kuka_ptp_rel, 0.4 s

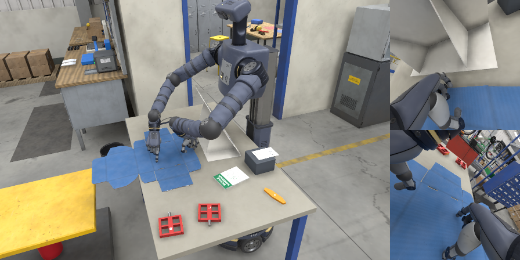R joints 59 19 -91 71 80 -36 -26, 527 29 835, 2 0 -100, 29 96 1, 60, tips 12 -5 124, 13 96 126, 6 45 63, -10 43 56, -22 42 51. L joints 60 27 -97 95 88 -68 -85, 351 59 835, 16 9 -98, 85 49 18, 33, tips 16 -16 107, 16 -85 111, 6 -43 74, -10 -41 66, -21 -39 59. Torso joints 799. Base. Camera 634 1272 1720, -22 -83 -51, -96 28 -5

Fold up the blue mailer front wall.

R: PTP_REL {A1 -0.05, A2 -0.17, A3 0.06, A4 -0.40, A5 0.30, A6 -0.04, A7 -0.39}
R: GRIP(45.5)
L: PTP_REL {A1 3.10, A2 0.32, A3 0.60, A4 0.74, A5 2.84, A6 -1.84, A7 0.14}
L: GRIP(16.3)
L: SET_index({index_x 1.4, index_y 4.5, index_z -3.8})
